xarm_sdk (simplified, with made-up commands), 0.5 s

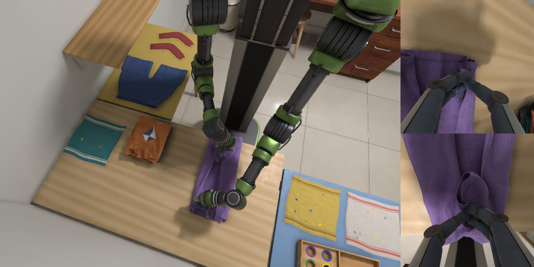R 343 -29 58, 0 0 -100, 4 -100 0, 0, tips 0 -6 145, 12 5 146, -12 5 147. L 644 -78 41, 21 -38 -90, 0 -92 39, 0, tips 0 3 145, 12 -3 146, -12 -8 145. Base. Camera 727 -52 1081, -39 -11 -91, -30 95 1
right.set_servo_cartesian([342.8, -29.0, 58.5, 179.9, 0.1, 2.5])
right.set_gripper_position(0)
right.move_thumb(0.0, -5.8, 145.5)
right.move_index(11.5, 5.3, 146.5)
right.move_middle(-11.5, 5.5, 147.0)
left.set_servo_cartesian([643.7, -77.5, 41.1, 156.8, -11.1, 4.5])
left.set_gripper_position(0)
left.move_thumb(0.0, 2.5, 144.8)
left.move_index(11.5, -3.0, 145.7)
left.move_middle(-11.5, -8.1, 145.4)
base.move(0.0, 0.0, 0.0)

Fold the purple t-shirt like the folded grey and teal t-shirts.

right.set_servo_cartesian([342.5, -25.6, 56.4, 180.0, 0.1, 3.1])
right.move_thumb(0.0, 17.6, 132.0)
right.move_index(11.5, -12.5, 137.6)
right.move_middle(-11.5, -13.4, 137.2)
left.set_servo_cartesian([643.6, -76.5, 39.7, 156.8, -11.1, 4.5])
left.move_thumb(0.0, -18.6, 132.2)
left.move_index(11.5, 12.1, 138.1)
left.move_middle(-11.5, 7.5, 138.1)
